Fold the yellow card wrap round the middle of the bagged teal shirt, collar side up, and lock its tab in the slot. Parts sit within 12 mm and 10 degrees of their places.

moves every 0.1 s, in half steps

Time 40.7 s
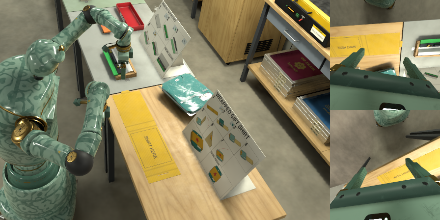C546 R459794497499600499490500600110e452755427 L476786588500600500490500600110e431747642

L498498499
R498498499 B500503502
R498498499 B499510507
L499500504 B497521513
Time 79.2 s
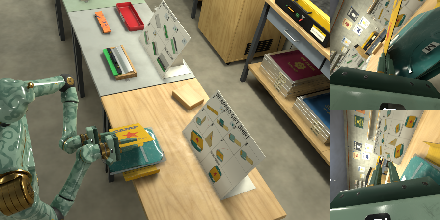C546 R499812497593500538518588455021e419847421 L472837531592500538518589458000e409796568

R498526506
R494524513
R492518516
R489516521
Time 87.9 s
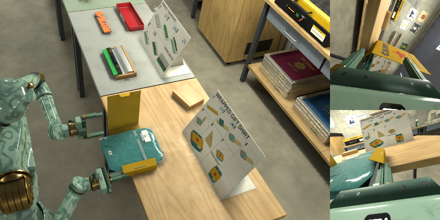C546 R489848478593501537537500407000e415850390 L456838546593501536496401513110e368810582

L505498497506498502500
L512496496510496501500
L530494499512496502500
L543494504512498502500
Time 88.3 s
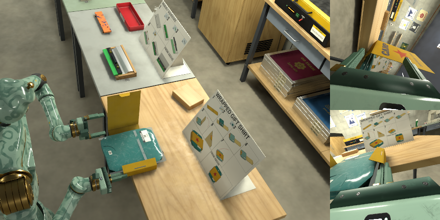C546 R489848478593501537537500407000e415850390 L459838546593499538497400507110e371812581

L543492504515500505500
L535492497520500509500
L522490486530500512500e534492494
L515488475539500515500e537494491
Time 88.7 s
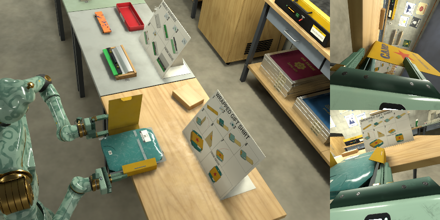C546 R489848478593501537537500407000e415850390 L466836545593499538503400491110e378811580

L512488470545500517500e535498489
L510494472544500519500e534500486
L509498473544500519500e532500486
L511500474547500518500e533500484
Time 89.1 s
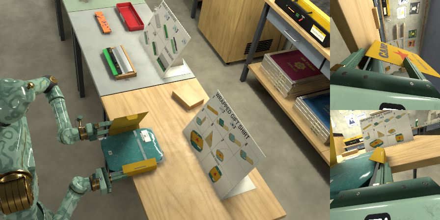C546 R490848478593501537537500407000e415850390 L469835539593499538516410459110e385810577

L511504474545500517500e533500484
L511506474545500517500e534500482
L509510473545500517500e532502481
L508510475545500517500e532500481
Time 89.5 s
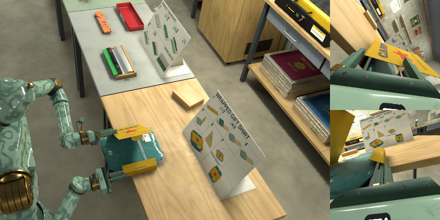C546 R490848478593501537537500407000e415849390 L471836534592499538527433431110e392810573

L508512477542500519500
L507512479539500517500
L505510485532500513500
L504508489524500510500
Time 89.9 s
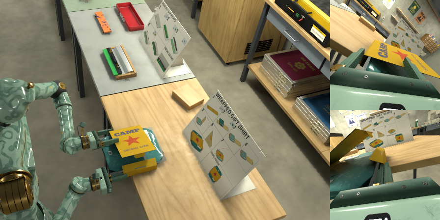C546 R490848478593501537537500407000e415849390 L473839530592499538535459416110e397811570

L503508491520500509500
L503508492518500508500
L502506494515500505500
L501502496508502503500
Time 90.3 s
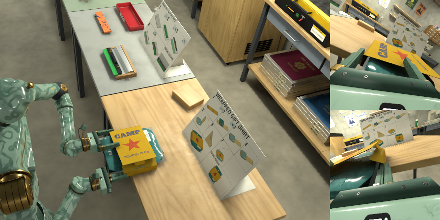C546 R490848478593501537537500407000e415849390 L474841528592499538537474411110e399811568

L501500498504502501500
hold
L499500497
hold
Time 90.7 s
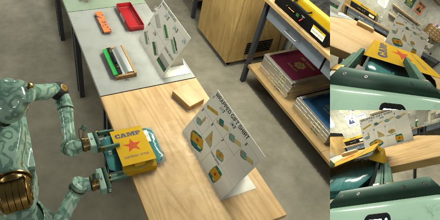C546 R490848478593501537537500407000e415849390 L474841528593499538536476410110e400811568

hold
hold
L499500497
L499500496499500502500
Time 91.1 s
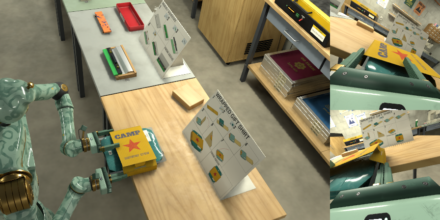C546 R490848478593501537537500407000e415849390 L474841528593499538536476410110e400811568

L499500496
hold
hold
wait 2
L500500500502500501500
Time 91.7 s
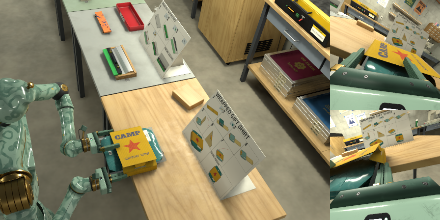C546 R490848478593501537537500407000e415849390 L474841527593500538536476410110e400811568

L500500500504500501500
L500500500504500499500
L501502498504500499500
L501502498504500501500
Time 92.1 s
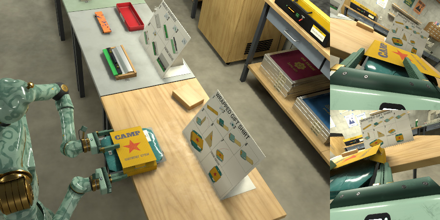C546 R490848478593501537537500407000e415849390 L474841527593499538537479409110e400811567

L499502497505500504500
hold
L501502498504500501500
L501502498506500502500e508496496
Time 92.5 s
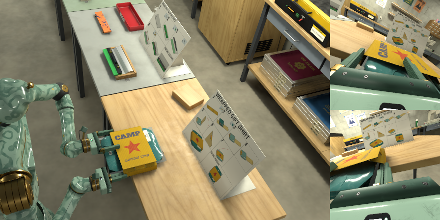C546 R490848478593501537537500407000e415849390 L474842527593499538537482409110e401811567

L501502498506500502500e508494496
L501502498506500502500e505498497
R497498501 L498502499508500503500e504500499
L498502499508500503500
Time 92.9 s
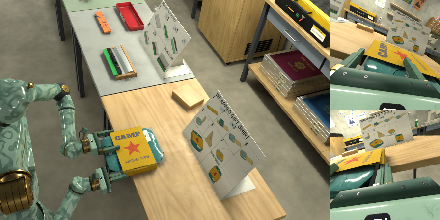C546 R489848478593501537537500407000e415850390 L474842527593499538537487408110e402810567

L501502498508500503500
L501504498507500504500
L500506500505500504500
L500506500505500504500
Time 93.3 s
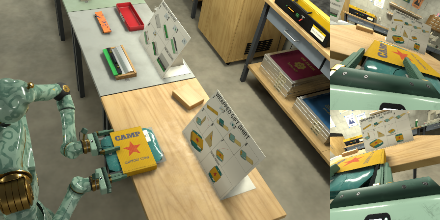C546 R489848478593501537537500407000e415850390 L474842527593498538537491408109e402810566

L500508500507500504500
hold
hold
L497506501
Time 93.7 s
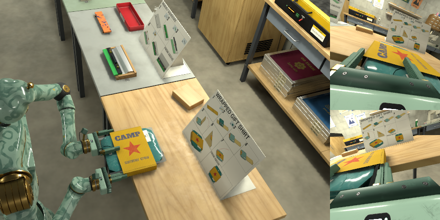C546 R489848478593501537537500407000e415850390 L474842527593498537537493407109e403810566

L497500501
L496492505502500501500
L496486507
L498484506
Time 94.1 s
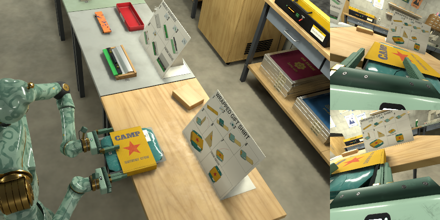C546 R489848479593501537537500407000e415850390 L474841528593498537537493407110e402809568

R501500498500500500510 L499488502500500500500
R501500498500500500508 L499492502
hold
hold
L498500499
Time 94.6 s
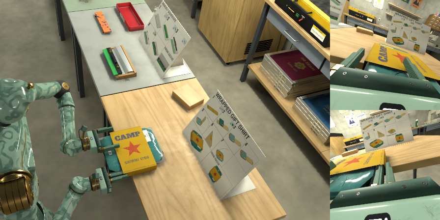C546 R489848479593501537537500407007e415850390 L474839528593498537537493407110e402808568

R498500499 L492498497
R496500499 L485498495
R487500494 L471498492
R479500487 L459498490
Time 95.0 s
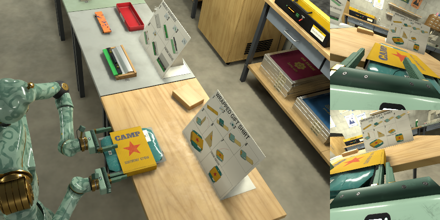C546 R488848478593501537537500407007e414850389 L470839527593498537537493407110e400810569

R467498478 L452494492e479514506
R455496470 L449488495501498498500e477510507
R445492458 L449482500
R439486448 L450478504
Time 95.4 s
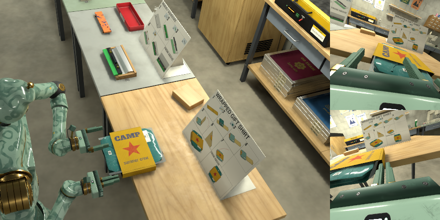C546 R479847472593501537537500407007e408848382 L460837526593498538538493408110e395812571

R439478437 L451476507
R445472433500502500533 L458476507
R457474439 L468482506
R470478452501500498500 L479488506
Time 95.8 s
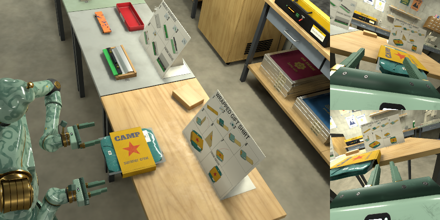C546 R467842458593502537537500407040e399843368 L451833527593498538538493408110e388812574

R485486470 L490492505
R494494485
R497498495
hold
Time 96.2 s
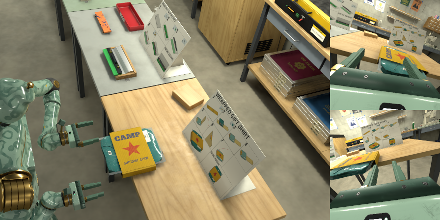C546 R465840454593501537537500407040e398841364 L449832528593498538538493408110e387812575

hold
hold
hold
hold
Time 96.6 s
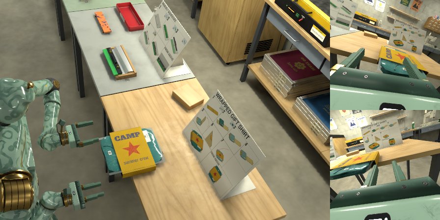C546 R465840454593501537537500407040e398841364 L449832528592498538538493408110e387812575

hold
hold
hold
hold
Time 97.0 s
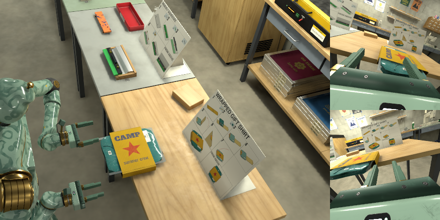C546 R465840454593501537537500407040e398841364 L449832528593498538538493408110e387812575

done
